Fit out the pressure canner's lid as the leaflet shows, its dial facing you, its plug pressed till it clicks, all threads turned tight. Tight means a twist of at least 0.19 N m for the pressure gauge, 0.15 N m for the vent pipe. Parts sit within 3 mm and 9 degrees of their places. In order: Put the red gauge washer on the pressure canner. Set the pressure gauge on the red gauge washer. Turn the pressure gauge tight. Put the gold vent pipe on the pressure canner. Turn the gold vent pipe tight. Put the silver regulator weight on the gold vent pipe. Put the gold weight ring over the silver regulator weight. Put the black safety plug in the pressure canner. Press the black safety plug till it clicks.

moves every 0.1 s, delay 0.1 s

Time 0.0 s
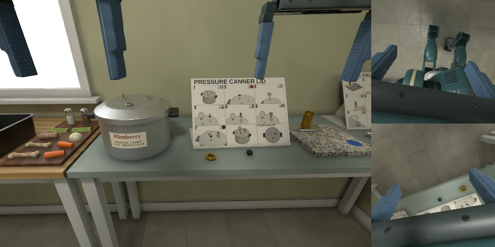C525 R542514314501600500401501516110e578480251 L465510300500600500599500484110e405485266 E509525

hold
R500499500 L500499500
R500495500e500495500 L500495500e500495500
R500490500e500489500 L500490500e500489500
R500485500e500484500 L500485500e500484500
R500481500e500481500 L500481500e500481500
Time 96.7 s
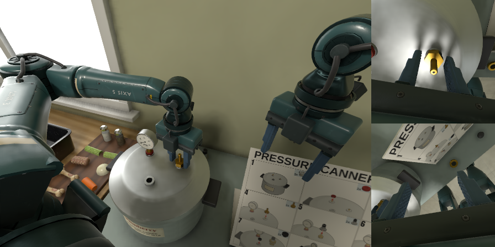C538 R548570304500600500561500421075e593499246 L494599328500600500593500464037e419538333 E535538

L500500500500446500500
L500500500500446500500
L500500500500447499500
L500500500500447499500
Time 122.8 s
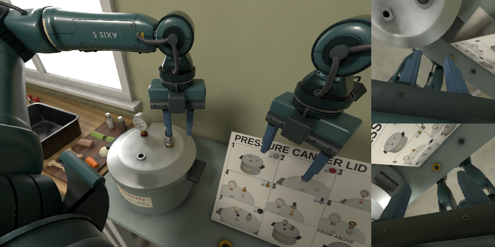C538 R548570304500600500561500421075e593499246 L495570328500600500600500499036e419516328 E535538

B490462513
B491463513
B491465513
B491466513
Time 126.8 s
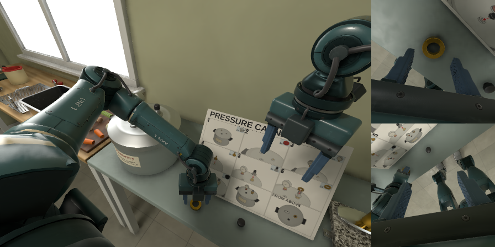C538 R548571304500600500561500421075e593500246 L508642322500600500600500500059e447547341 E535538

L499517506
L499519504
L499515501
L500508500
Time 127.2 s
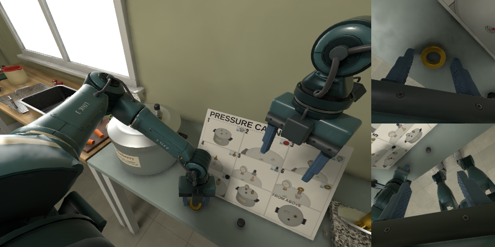C538 R548571304500600500561500421075e593500246 L507649323500600499600500500059e448550341 E535538

L500503500
hold
L500500500500500500475
hold
hold
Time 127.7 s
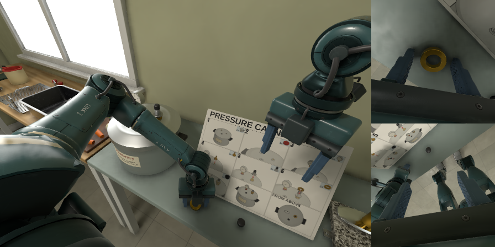C538 R548571304500600500561500421075e593500246 L507650323500600500600500500058e448552341 E535538

hold
hold
hold
hold
L500500500500500500494
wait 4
L500489500
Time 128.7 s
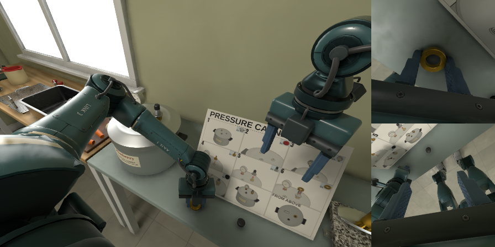C538 R548571304500600500561500421075e593500246 L507650323500600500600500500038e449552341 E535538

L500476500
L501464500
L500457500e489475500
L500450500e488472498
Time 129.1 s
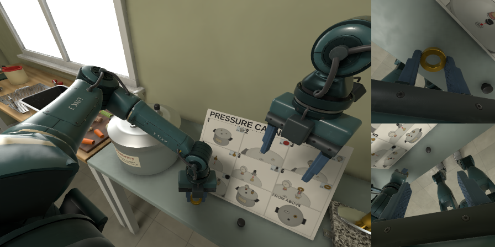C538 R548571304500600500561500421075e593500246 L507639323500600500600500500038e446547341 E535538

L500446501e485471497
L499446502
L498446505
L495448510
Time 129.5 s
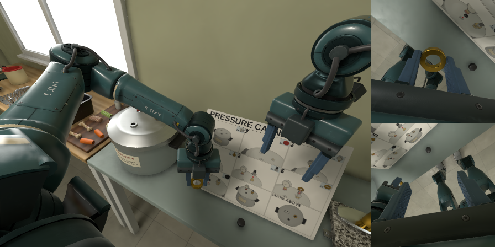C538 R548570304500600500561500421075e593500246 L507615324500600500600500500038e439534340 E535538

L492450516
L488454523
L484458529e477487489
L481465535
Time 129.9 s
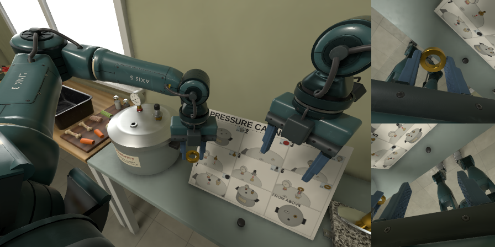C538 R548571304500600500561500421075e593500246 L503594332500600499600500499038e429527336 E535538

L479470540
L477477544
L476483546
L476487546
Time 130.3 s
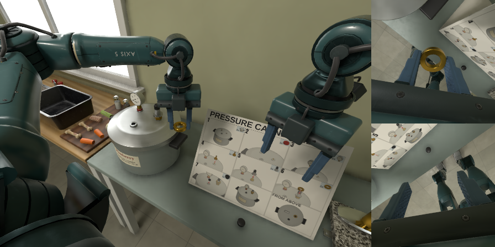C538 R548570304500600500561500421075e593499246 L493581350501600499600499499038e421525332 E535538

L475489547501500501500
L475490547e500497499
L475490547
L475491547
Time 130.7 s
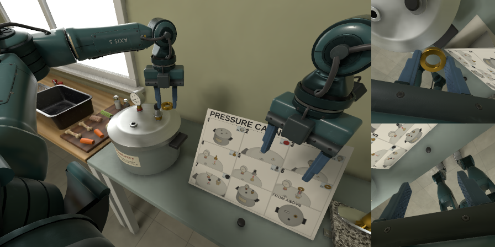C538 R548570304500600500561500421075e593499246 L483576371500600499600500499038e418526331 E535538

L476494546
L479502541
L484511531
L492517518
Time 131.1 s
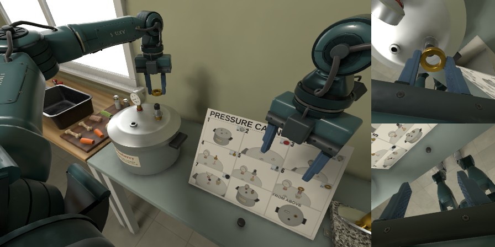C538 R548570304500600500561500421075e593499246 L473575389501600499600499499038e422526333 E535538

L498517506
L501511500
hold
hold
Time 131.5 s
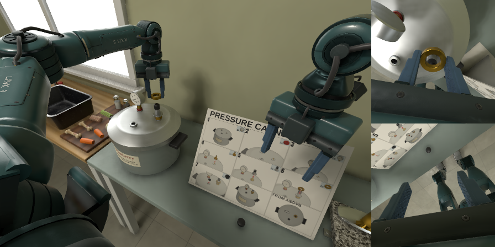C538 R548570304500600500561500421075e593499246 L472581392500600500600500499038e423528334 E535538

L500500500
L500500499
L501502492
L502504484
L502507483
L502510487
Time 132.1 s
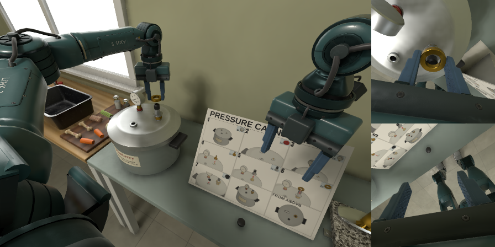C538 R548570304500600500561500421075e593499246 L472582388500600500600500499038e421529333 E535538

L501514493e497501499
L500516498
L500517500
L500517500
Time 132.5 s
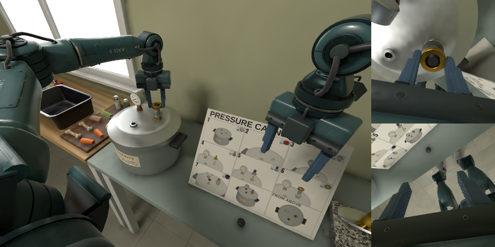C538 R548570304500600500561500421075e593499246 L473588385500600500600500499038e419530332 E535538

L499514500
L500510500
L500506500
hold
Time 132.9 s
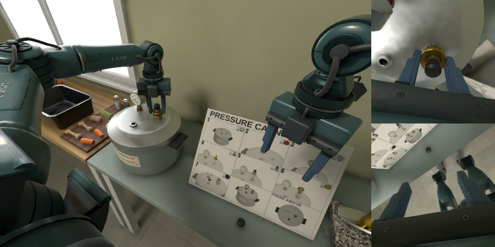C538 R548570304500600500561500421075e593499246 L472594385500600500600500499038e419532332 E535538

L500500500
hold
L500500500500500500516
hold
hold
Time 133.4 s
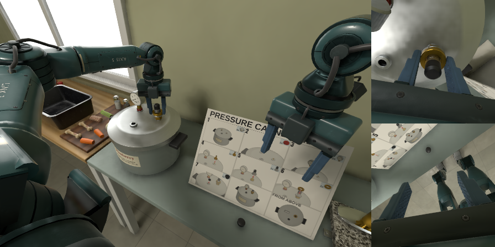C538 R548570304500600500561500421075e593499246 L472594385500600500600500499048e419532332 E535538

hold
hold
hold
R507500495 L500490500
R516500489 L501479499
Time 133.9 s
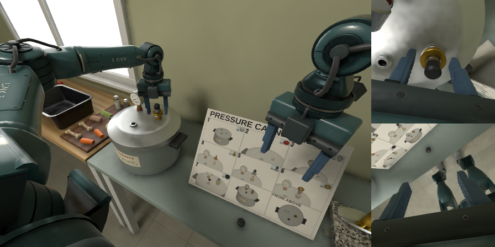C538 R548570304500600500561500421075e593499246 L472594385500600500600500499054e419532332 E535538

R525500482 L507471493
R531500478 L514470485500500500490
R536501476 L524479475
R538501475 L532490466e505492501
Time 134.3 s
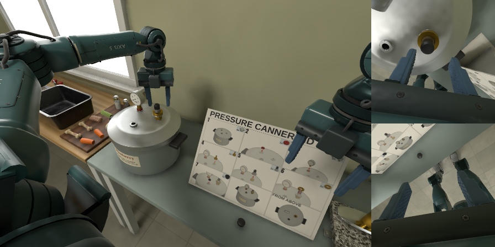C538 R560570296500600500561500421075e601500237 L477582380500600500600500499049e419529332 E535538

R535500476 L535496462e508491502
R529500479 L536499461e512492504
R521500485 L536500461e515493505
R514500491 L536500462e518493506
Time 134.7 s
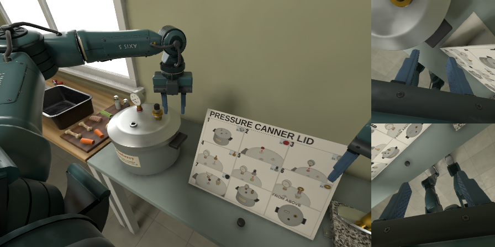C538 R574570286500600500561500421075e610502223 L492581364500600500600500499044e422526333 E535538

R508500495 L536500462e521491506
L536500461e525490506
L536500461e527491506
L536500461e530490505
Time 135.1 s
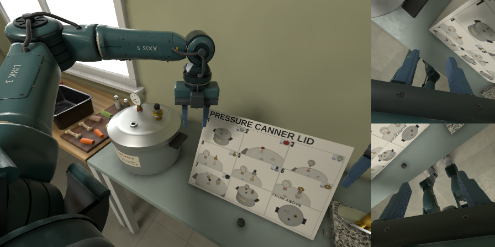C538 R577570284500600500561500421075e612503219 L507580346499600500600501499044e432522335 E535538

L536500461
L536499461
L536500461
L536501461e540491498
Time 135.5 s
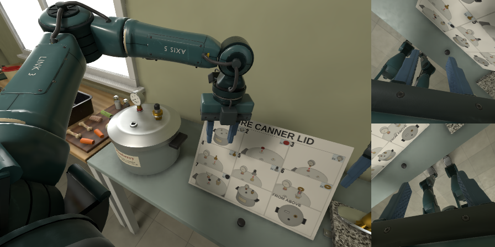C538 R576570284500600500561500421075e612503219 L523580329499600500600501500044e447518337 E535538

L535504462500500499500e541492496
R500500500 L535509463e542497495
L529523469e539506496
L522536476e533514498
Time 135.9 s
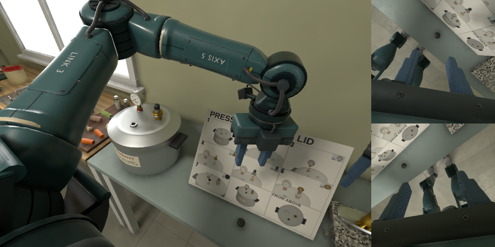C538 R576570284500600500561500421075e612503219 L538584313500600501600500500044e466515336 E535538

L513545486e523520501
L505551494e515524503
L501553499e512526503
L500553500e512528502
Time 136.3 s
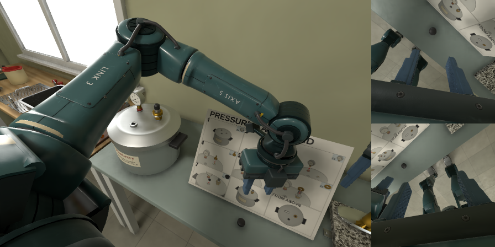C538 R576570284500600500561500421075e612503219 L543607307499600500600501500044e479526336 E535538

L500552500e511527501
L499552500
L499547500
L500542500
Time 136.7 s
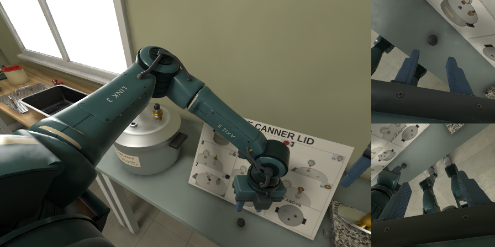C538 R576570284500600500561500421075e612503219 L543627307500600500600500500044e483535336 E535538

L500532500
L500521500
L500510500
hold
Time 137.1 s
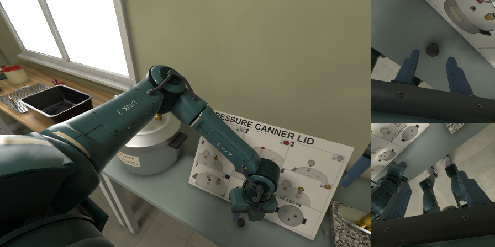C538 R576570284500600500561500421075e612503219 L543640307500600500600500500044e486544335 E535538

hold
L499509501499500500500
L499517501
L499518501
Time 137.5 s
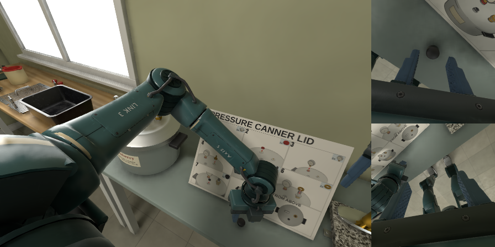C538 R576570284500600500561500421075e612503219 L543643308500600499600500500044e486546335 E535538

L500514500
L500508500
hold
L500500500
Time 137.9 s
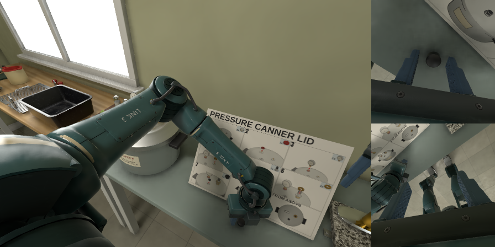C538 R576570284500600500561500421075e612503219 L543648308500600499600500500044e486550334 E535538

L500500500500500500460
L500500500500500500460
L500500500500500500460
L500500500500500500467
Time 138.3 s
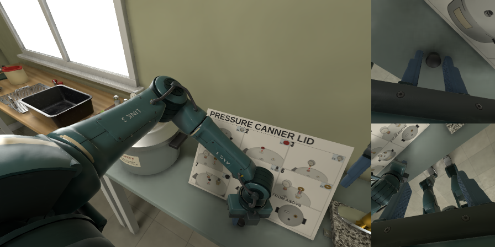C538 R576570284500600500561500421075e612503219 L543648308500600499600500500028e486550334 E535538

hold
hold
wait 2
L500489500
L500477500
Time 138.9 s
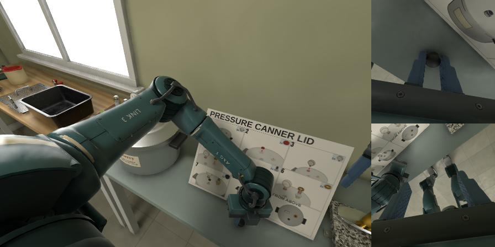C538 R576570284500600500561500421075e612503219 L543647308500600499600500500023e486550334 E535538

L499465500e495474504
L497457502
L488456510
L477459519
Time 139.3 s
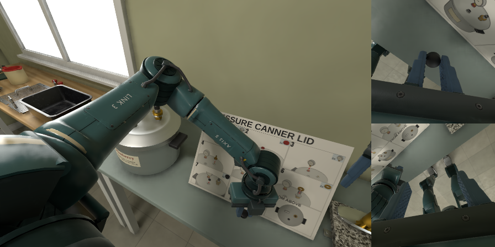C538 R576570284500600500561500421075e612503219 L541631309500600500600500500023e483540336 E535538

L468466525
L463472528
L461476530
L460479531
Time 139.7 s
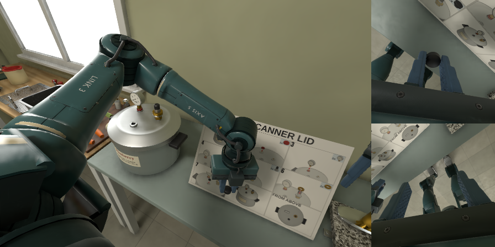C538 R576570284500600500561500421075e612503219 L527616320500600499600500500023e465530340 E535538

L459482532e450490497
L459483532e451493494
L459483532501500501500e452496491
L459484532e454498488
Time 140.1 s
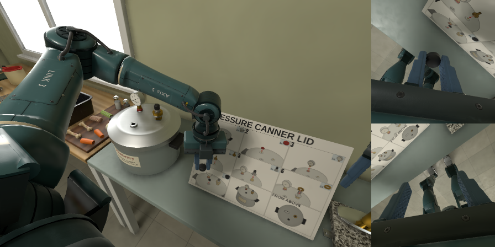C538 R576571284500600500561500421075e612503219 L509609334501600499600499500023e442527339 E535538

L459483532
L460483532
L459483532
L459483532e465513484
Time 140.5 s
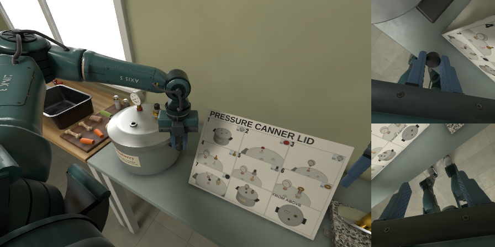C538 R576570284500600500561500421075e612503219 L492601348501600500600499499023e422527333 E535538

L459483532
L458483532
L459483532
L459483532
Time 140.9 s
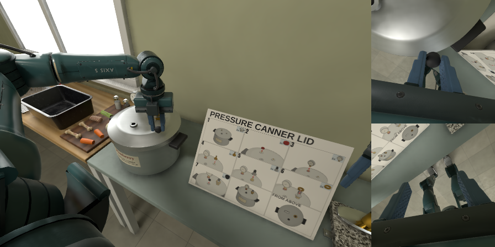C538 R576571284500600500561500421075e612503219 L474593362501600500600499499023e408532326 E535538

L459485532
L460488532
L465497528500500501500
L473507521
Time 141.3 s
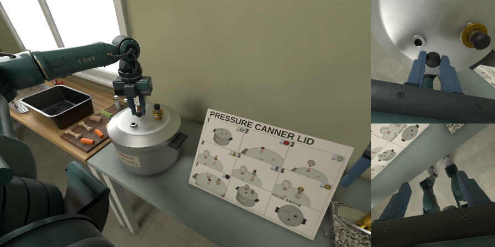C538 R576571284500600500561500421075e612503219 L456587376501600500600499499023e403535322 E535538

L485514512
L496516504
L500510500
hold
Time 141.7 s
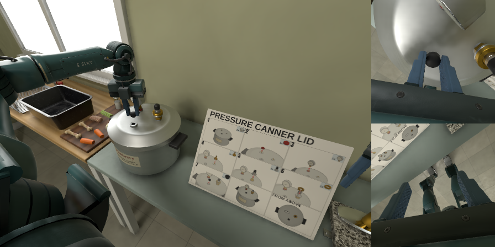C538 R576571284500600500561500421075e612503219 L451593380500600500600500499023e403536322 E535538

hold
hold
L501501499
L501502497
L500502495
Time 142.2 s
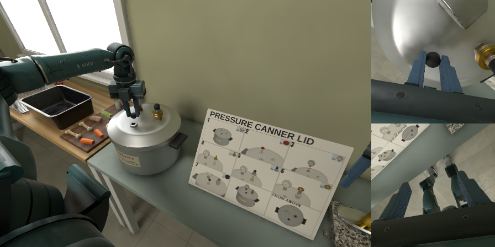C538 R576571284500600500561500421075e612503219 L451593380500600500600500499023e402537322 E535538

L500502495
L500501495
L500502495
L500502495
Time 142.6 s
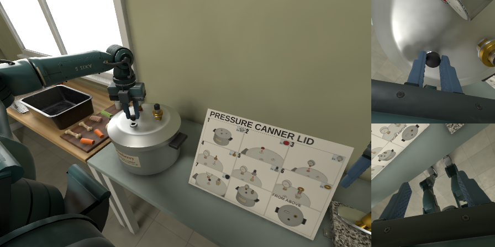C538 R576571284500600500561500421075e612503219 L451594377500600500600500499023e401537320 E535538

L500502495
L500502495
L500503496
L500504498
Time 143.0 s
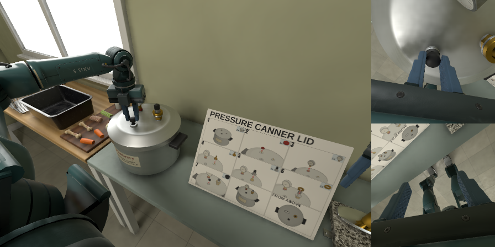C538 R576571284500600500561500421075e612503219 L451595375500600500600500499023e400538320 E535538

L500505499
L500505499
L500505500
L500505500
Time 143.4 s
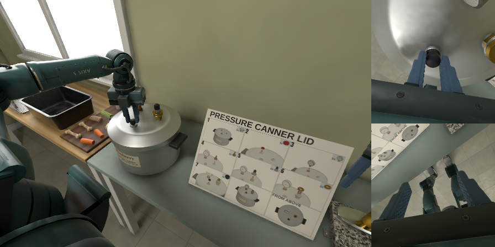C538 R576571284500600500561500421075e612503219 L451597375500600500600500499023e400538319 E535538

hold
L500501501
L500501500
hold
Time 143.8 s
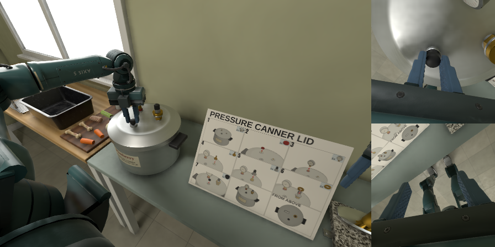C538 R576571284500600500561500421075e612503219 L451597375500600500600500499023e400538319 E535538

hold
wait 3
L500501500500500500510
L500502500
hold
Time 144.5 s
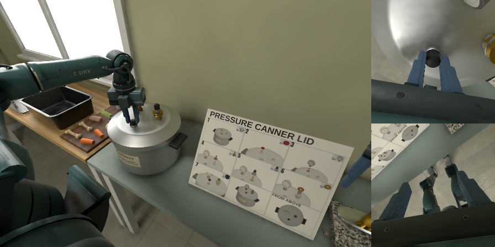C538 R576571284500600500561500421075e612503219 L451597375500600500600500499023e400539319 E535538

hold
L500499500
L500497500
L500495500
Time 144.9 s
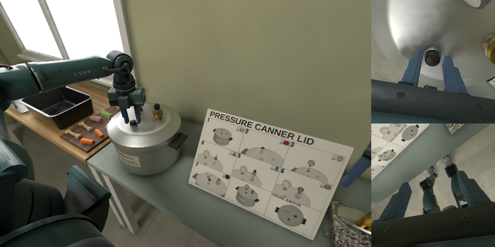C538 R576571284500600500561500421075e612503219 L451597375500600500600500499033e400539319 E535538

L500494500
L500494500
hold
L500499500
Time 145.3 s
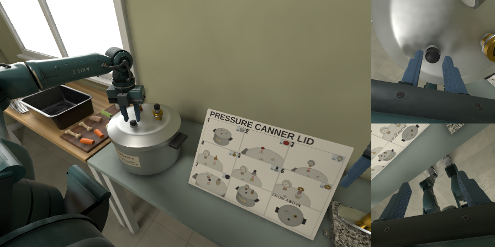C538 R576571284500600500561500421075e612503219 L451595375500600500600500499033e400538319 E535538

L500500500500500500467
hold
hold
hold
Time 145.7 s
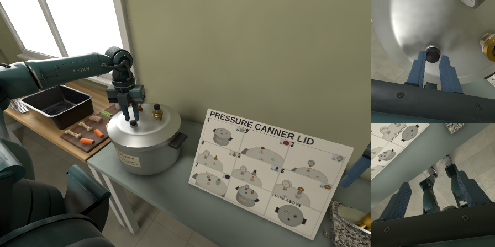C538 R576571284500600500561500421075e612503219 L451595375500600500600500499018e400538319 E535538

hold
hold
hold
L500502500
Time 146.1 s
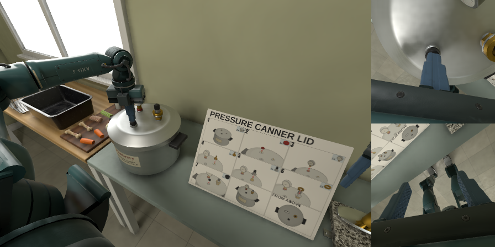C538 R576571284500600500561500421075e612503219 L451595375500600500600500499000e400538319 E535538

L500505500
L500506500
L500505500
L500507500
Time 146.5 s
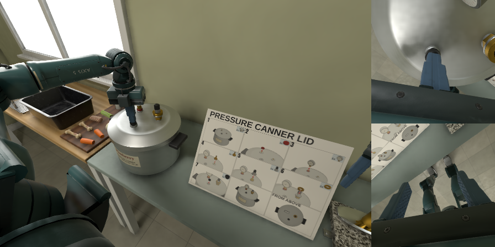C538 R576571284500600500561500421075e612503219 L451596375500600500600500499000e400539319 E535538

L500509500
L500512500
L499514500
hold
